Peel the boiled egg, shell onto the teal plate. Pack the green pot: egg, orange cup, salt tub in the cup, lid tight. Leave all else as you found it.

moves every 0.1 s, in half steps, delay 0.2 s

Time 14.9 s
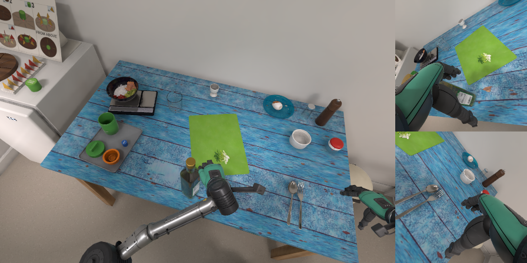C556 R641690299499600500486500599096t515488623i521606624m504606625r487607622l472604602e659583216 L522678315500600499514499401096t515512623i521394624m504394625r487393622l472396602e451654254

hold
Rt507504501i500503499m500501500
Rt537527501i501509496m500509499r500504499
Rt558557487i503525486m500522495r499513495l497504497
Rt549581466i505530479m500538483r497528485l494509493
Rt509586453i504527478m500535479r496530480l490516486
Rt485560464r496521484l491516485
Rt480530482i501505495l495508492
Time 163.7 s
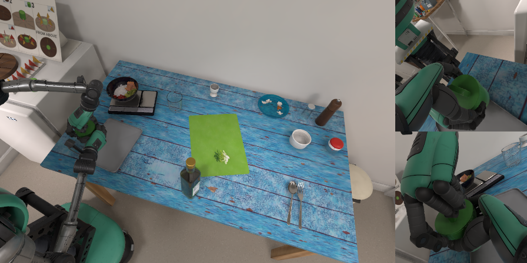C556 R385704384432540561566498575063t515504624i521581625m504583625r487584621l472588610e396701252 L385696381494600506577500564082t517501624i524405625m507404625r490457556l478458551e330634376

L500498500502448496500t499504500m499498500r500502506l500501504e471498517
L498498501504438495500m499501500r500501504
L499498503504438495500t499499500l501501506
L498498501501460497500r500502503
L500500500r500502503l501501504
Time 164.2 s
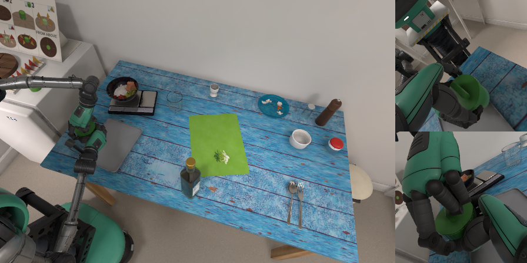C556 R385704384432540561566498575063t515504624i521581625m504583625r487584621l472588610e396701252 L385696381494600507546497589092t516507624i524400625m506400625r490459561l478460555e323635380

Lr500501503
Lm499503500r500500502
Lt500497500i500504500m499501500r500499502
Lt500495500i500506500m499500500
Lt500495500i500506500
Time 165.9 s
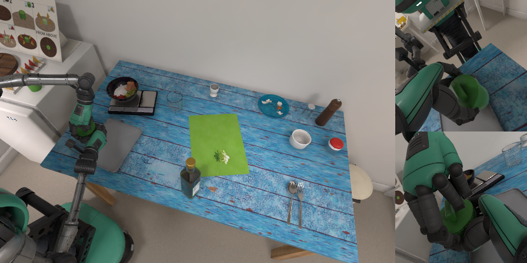C556 R385704384431539561566498575063t515504624i521581625m504583625r487584621l472588610e397701252 L385696381494600506536497593075t515497625i524407625m508405625r490460561l479461555e322635381

L501500497499542503500
L501500497499540503500e529490486
L499500498499526503500r499499499l500499499
hold
Lt498461494l500499499
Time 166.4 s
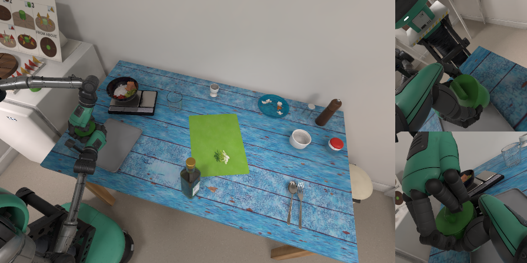C556 R385704384432539562566498575063t515504624i521581625m504583625r487584621l472588610e395701252 L385696381495600506561498580075t518497625i523407625m507406625r490459558l479460553e328634377

Rt501540494i500479497r500495500 Lt497461494r500499499l500499499
L499500498500504500500
L499500498500516500500
L499500498499528503500
L499500498499534503500
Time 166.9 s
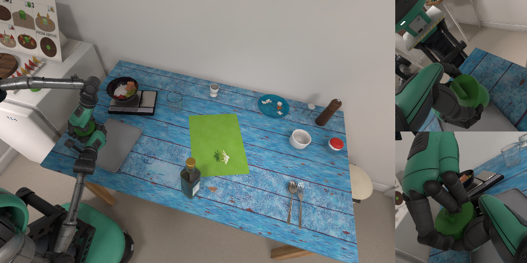C556 R385704384432540562567498575063t516504624i521581625m504583625r487583621l472588610e395701252 L385696381495600506563499577075t518497625i523407625m506406625r490458556l478458551e328634377

L501500497499534503500t495461494r500499499
L499500498498522501500
hold
Rt498541494r501495500 L497500499500506500500t491461494m502510500
hold
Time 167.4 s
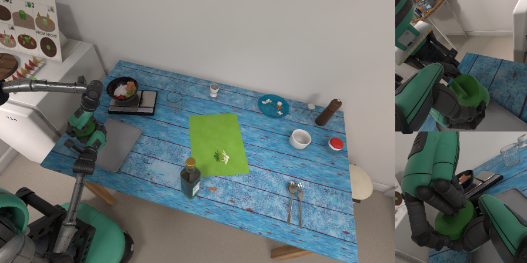C556 R385704384433540563567498574063t517503625i521580625m504582625r487583621l472588610e394702252 L385696381495600506578501562075t520497625i522407625m505406625r490457556l478458551e331634375

L499500498500504500500t493471497i501519500m501508500
L499500498500496500500t497490500i501506501m500503500
L499500498502490499500t500501500i500499500m499500500
L500500500502488499500t500501500m500499500
L500500500502490499500t500501500i500498500m500498500
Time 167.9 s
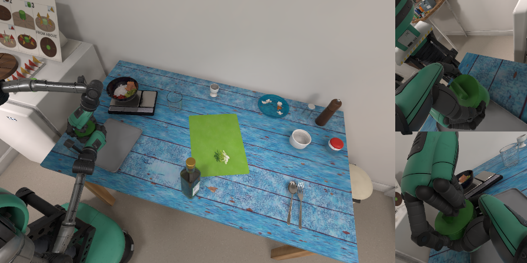C556 R385704384433540563567498574063t515503624i521580625m504583625r487583621l472588610e394702252 L385696381494600506576501565077t519498625i522406625m506406626r490457556l478458551e330634376

L500500500500492500500t500501500i500497500m500497500
L499500498500492500500t500505500i500495500m500494500r500501501l500501501
L499498498502476499500t498506500i501496500m500496500r500501502l500500503e486496508
L498498501502456496500t497504500r500501505l500501504
L499498503502446496500t497502500i501500500m501500500r500501504l501502506
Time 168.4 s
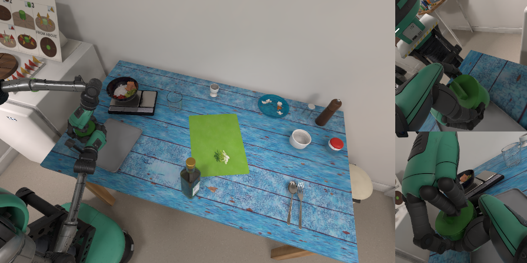C556 R385704384432540561566498575063t514504624i521580625m504583625r488584621l472588610e396702252 L385696380494600506569500573087t519503625i522401625m505401626r490458556l478458551e328634377

L499500503502446496500t498500500r500501507
Rt502540494i499480496r500495500 L500500500501466497500l500500502
Lt499500500r500501504l500500502
Lr500500502
Lm498503500
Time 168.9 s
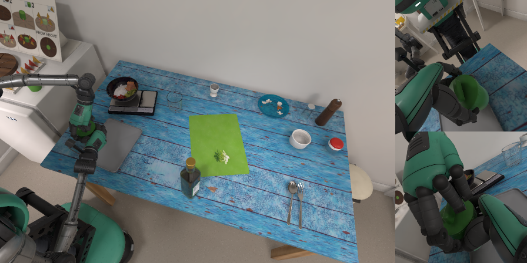C556 R385704384431540561566498575063t513504624i521580625m504583625r487584621l472588610e396702252 L385696381494600506536497593092t516506625i523400625m508398625r490459565l478460558e321636381

Lt500497500i500504500m498500500l501501501
Rt504540494 Lt500495500i500506500m499500500
Li500506500
Lt499496500i501506500
Lt499496500i500501500
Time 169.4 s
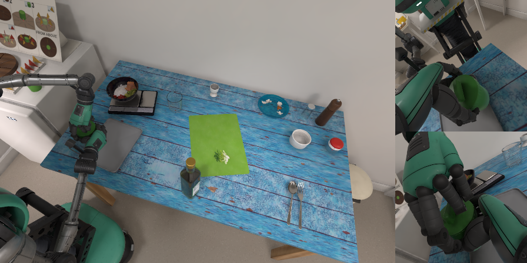C556 R385704384431540561566498575063t514504624i521581625m504583625r487584621l472588610e397702252 L385696381494600506536497593086t516503625i523405625m507397625r490460566l479461560e322636381

Lt500496500
Lt500494501i500506501m499504501
Lt501480501i499514501m499512501r500500498l500500498
Lt502466498i499521500m499520500r500500497
Lt502462496i499522500m499522500l501500497
Lr500500497
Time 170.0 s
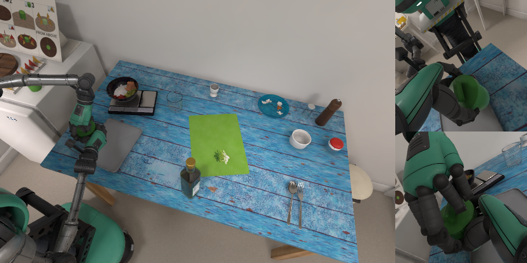C556 R385704384431539561566498575063t515504624i521581625m504583625r487584621l472588610e397702252 L385696381494600505536497593080t515498625i524407625m508398625r490460565l479461559e322636381

Li498523499m497519499r500500497l501499497
Lt502463495i498524499m497512499r500500497
Lr500500497l500500498
L502500499502500499500t503463495m498512500r500500497l500500498
L501500497500512500500
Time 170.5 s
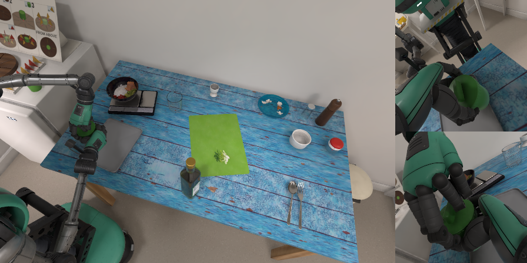C556 R385704384431539561566498575063t514504624i521580625m504583625r487584621l472588610e397701252 L385696381494600505536497593075t515497625i524407625m508405625r490460560l479460555e322636381

L501500497501524502500e520492491
L501500497499528503500r499499498l500499498
L499500498499530503500t498463495
L499502498499530503500
L497502499501530502500t492463495i501525499m501510500r500498499l500499499
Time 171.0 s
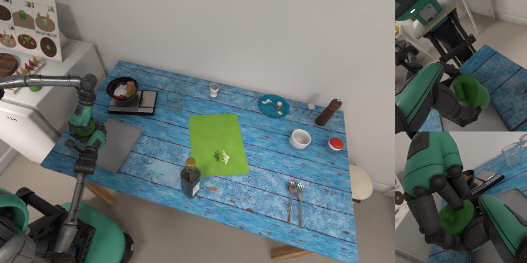C556 R385704384432539562566497575063t516504624i521581625m504583625r487584621l472588610e395701252 L385696381494600505550498587075t521497625i522407625m506406626r490459557l479460552e326635378

L497500499500522500500t489463495i502525499
Lt487463495m502509500
Rt498540494m502487498r500495499 Lt486463495
Lt485463495i503524500
Lt485463494i503524499
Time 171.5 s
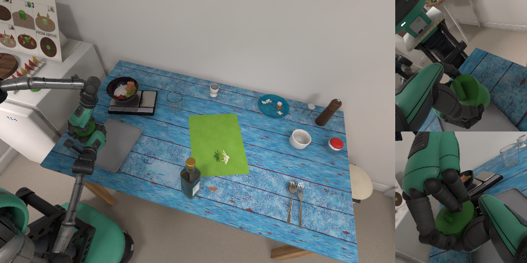C556 R385704384433540563568497573063t518504625i520580625m503583625r487583621l472588610e393702251 L385696381495600505562499578075t523497625i521407625m505407626r490457556l478459551e328635377

L497502499501516502500
L499500498501526502500
L499500498501532502500
Rt497538494r501494500 L499500498501530502500t489462495i501522500m503510500
L497500499500522500500
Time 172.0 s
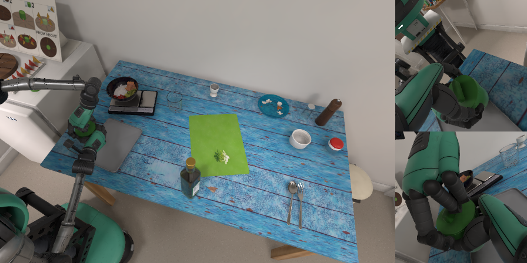C556 R385704384434540563568497573061t517505624i520580625m505582625r487583621l472588610e393702251 L385696381494600505569500572075t517497625i523408625m505406626r490457556l478459551e330635376

L497500499
hold
Lt488461494
L497500499501506502500t495472498i500516500m502508500
L497500499501496502500t496490500i500506500m501503500e500494500
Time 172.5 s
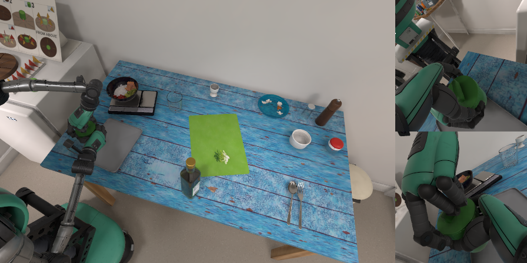C556 R385704384434539564568498573059t516506624i520579624m505581625r487584621l472588610e393702251 L385696381495600506575500566075t516498625i523408625m506406626r490457556l478459551e330634376

L497500499502488499500t500501500i500499500m500499500
L497500499502482499500t500501500i500499500
L498500501502480499500t500501500i500498500m500498500
L500498500500488500500t501501500i500498500m500497500
L499494498500496500500t500505500i500493500m500494500r500501501l500501501
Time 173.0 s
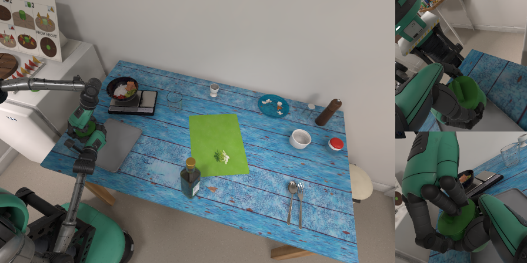C556 R385704384432540562567498575059t513506624i520579624m505582625r487584621l472588610e395701252 L385696381494600506566499576080t516501625i523407625m506405626r490457556l478459551e328634377

L501484497t499508500i500491500m500493500r500503503l501503503
L502470499r500502506l500502505
L502442496e499468503
L503424494t500502500r500500503l500500502e500446500
Rt502536495i500482498m499488498r501493499 L502446496r500500502l500499503e501458497
